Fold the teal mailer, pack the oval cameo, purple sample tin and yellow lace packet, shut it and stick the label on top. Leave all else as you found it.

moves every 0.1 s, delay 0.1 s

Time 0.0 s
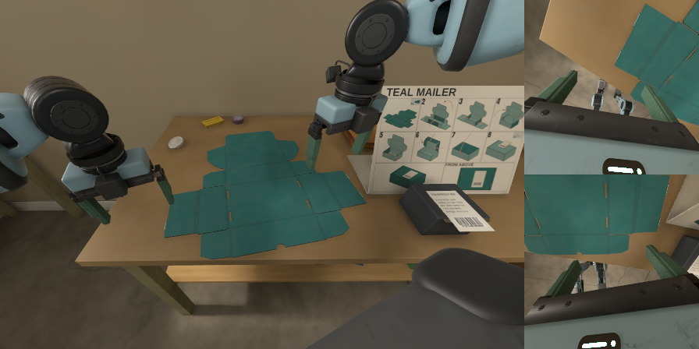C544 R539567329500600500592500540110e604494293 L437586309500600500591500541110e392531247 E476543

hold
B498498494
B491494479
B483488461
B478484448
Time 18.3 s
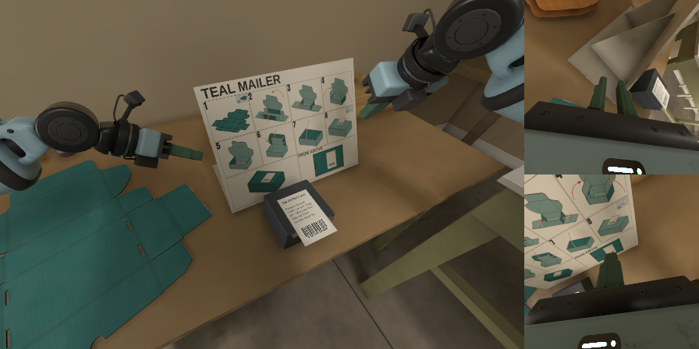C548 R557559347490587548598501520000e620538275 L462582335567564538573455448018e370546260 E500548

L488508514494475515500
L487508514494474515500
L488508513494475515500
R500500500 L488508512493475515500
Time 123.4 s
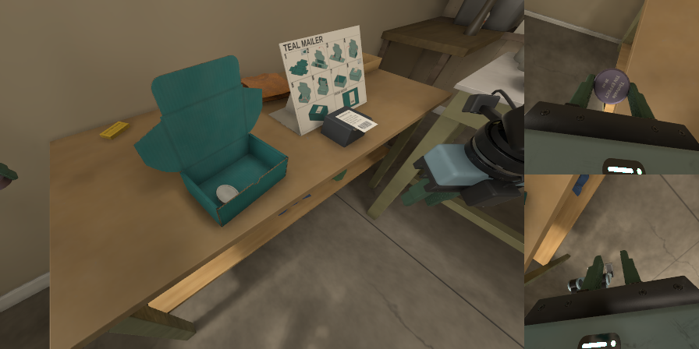C548 R569573298500598521600500500030e637532252 L348590319478594526577500564055e356539229 E500548

L552496485500498500500
L553496484
L553496484500499500500
L553497485
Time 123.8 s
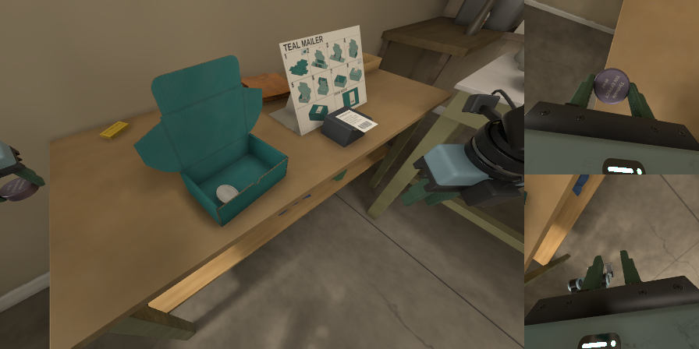C548 R569573298500598520600500500030e637532252 L371588313477594526576500565055e356540226 E500548

Re500500499 L553496485499498499500e503490514
L553496485e505487518
L553496485500498500500
L552497485
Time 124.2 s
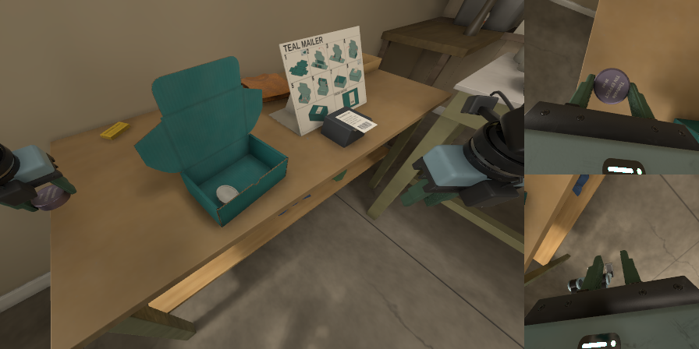C548 R569574298500598520600499500030e637533253 L397586305477594525574500568055e358536235 E500548

L552496485500499500500
L553496485500499499500e517481535
L553496485500499499500
L552496486500498500500
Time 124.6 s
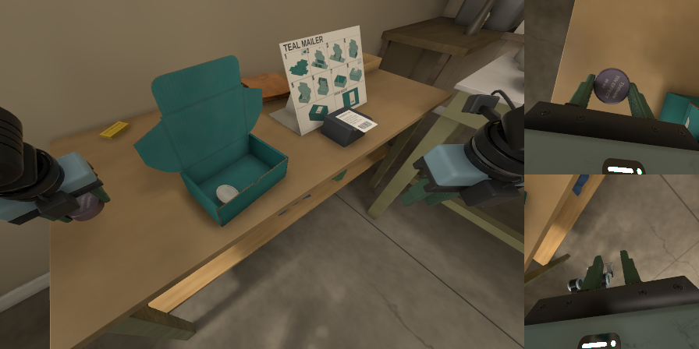C548 R569573298500598520600499500030e637532253 L420584299476594525573500569055e365528250 E500548

L552496487
L550496491500499499500e535481541
L548497496500499499500e538481538
L543498508
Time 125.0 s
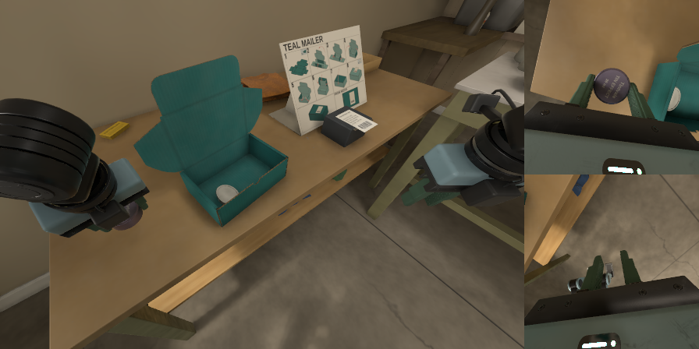C548 R569573298500598521600499500030e637532253 L439583295476594525571500570055e376522264 E500548

L537499520
L531500532
L528500540
L526500545e530501519
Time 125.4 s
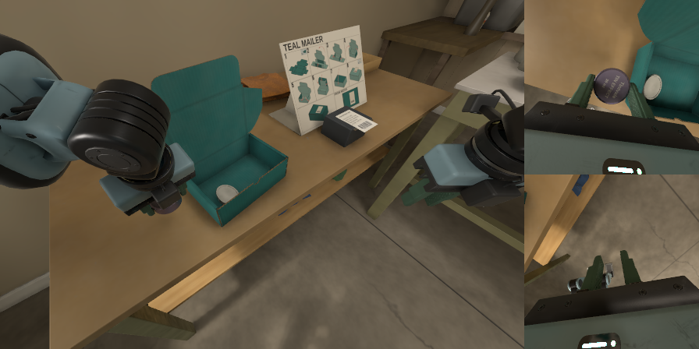C548 R569573298500598521600499500030e637532253 L455582305475594524571500571055e392518278 E500548

L525500548500500499500e532502518
L524501549e533503517
L524501550e535503516
L524501550501500500500
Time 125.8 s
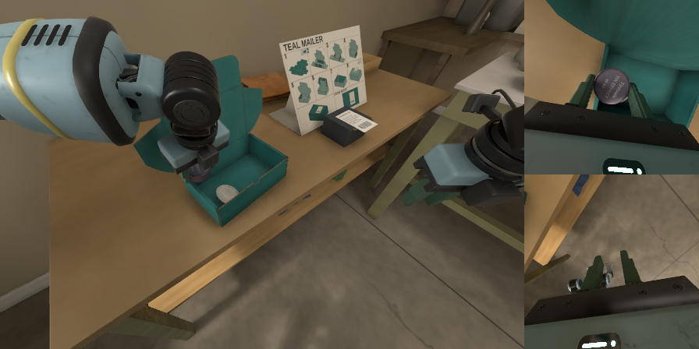C548 R569573298500598521600499500030e637532253 L466583326476594523570500571055e406520286 E500548

L522500546
L513500529
hold
hold
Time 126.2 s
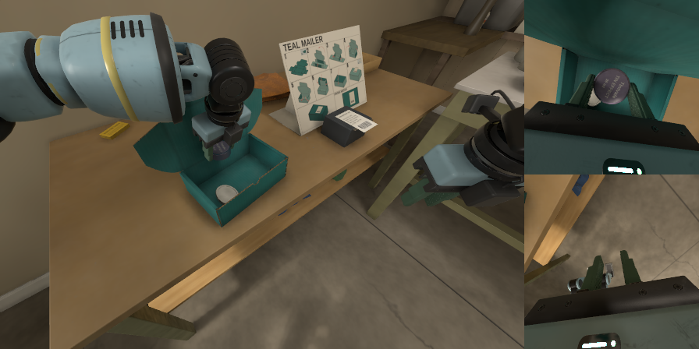C548 R569574298500598520600500500030e637532252 L473584341475594524570500571055e419522291 E500548

hold
hold
hold
L500499501
hold
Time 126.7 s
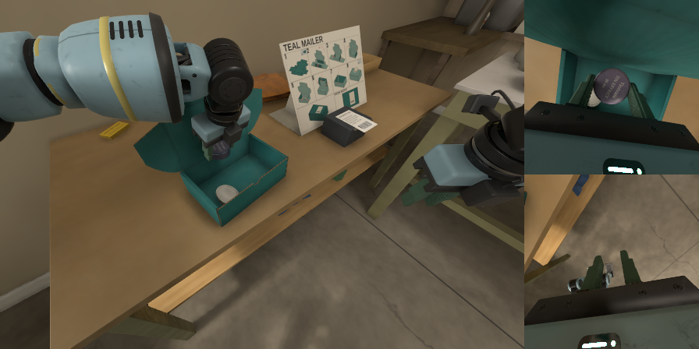C548 R569574298500598521600500500030e637532253 L473583342476594524570500571055e419522292 E500548

L500500501
hold
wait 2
L501512501
L502524502499500500500
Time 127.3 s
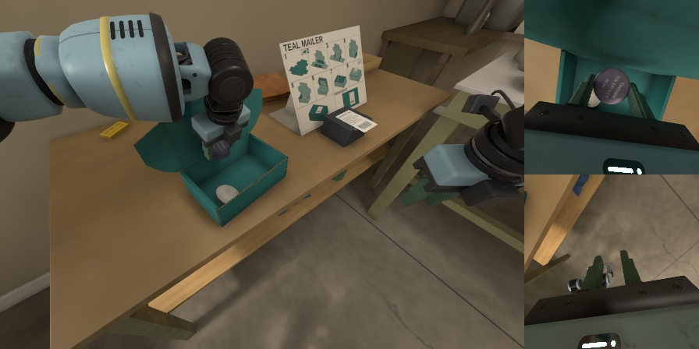C548 R569574298500598521600500500030e637532253 L473584342476594525571500571055e419522292 E500548

L502533501
L501536500e503515504
L500538500
L500536500
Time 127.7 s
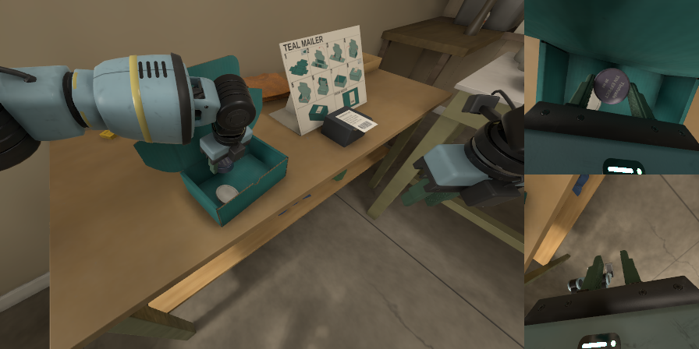C548 R569573298500598520600500500030e637532252 L474599342476594524570500571055e421529293 E500548

L501525500
L500514500
L500508500
L500507500500500500513
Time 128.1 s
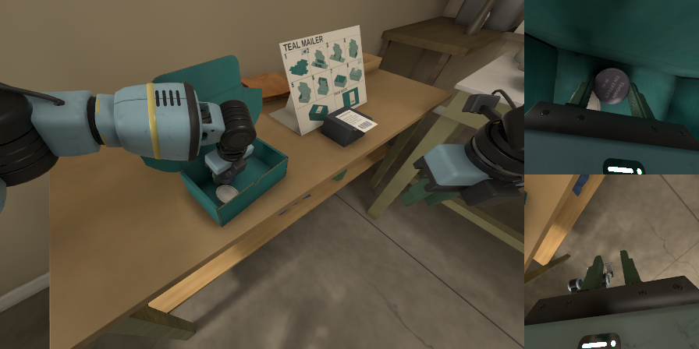C548 R569573298500598521600500500030e637532253 L474609342476594524571501571055e422536294 E500548

L500504500
hold
hold
L500500500
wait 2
L500478500
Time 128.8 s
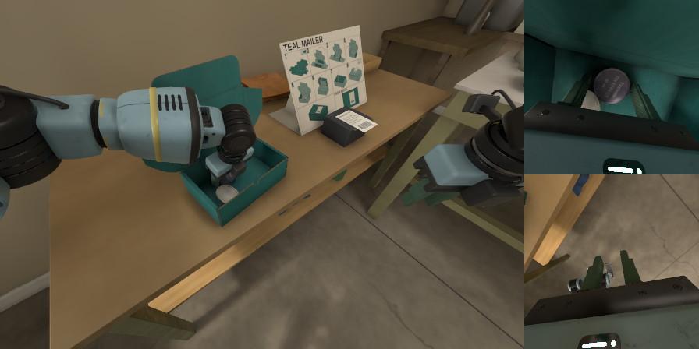C548 R569573298500598521600500500030e637532252 L474610342476594524571501571068e422536294 E500548

L499455499e495474496
L498448497e494470494
L497454492e492473493
L492465484499500499500
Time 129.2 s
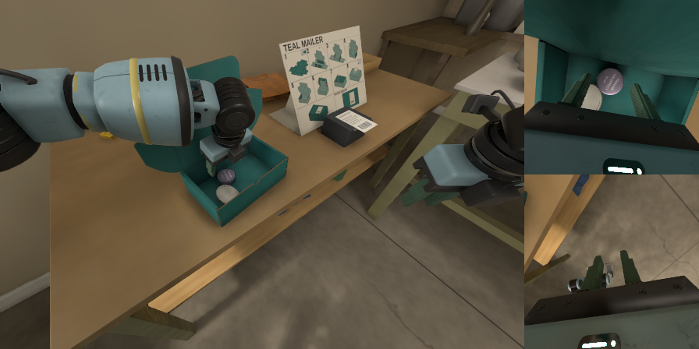C548 R569573298500598521600500500030e637532253 L473595342476594524571500571068e420528293 E500548

L487473475499500498504
L481486465498500499500
L479493458498500499500
L477498454498500498500e465494483
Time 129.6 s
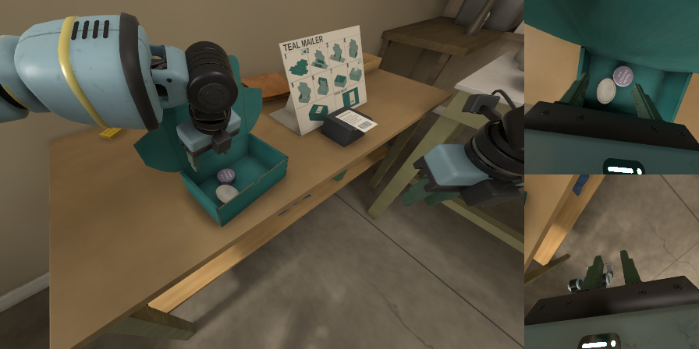C548 R569573298500598521600500500030e637532252 L468583331478595523571500571072e410521288 E500548

L476499453498500498505
L475500452497500498500
L474501453
L472501457498500499500
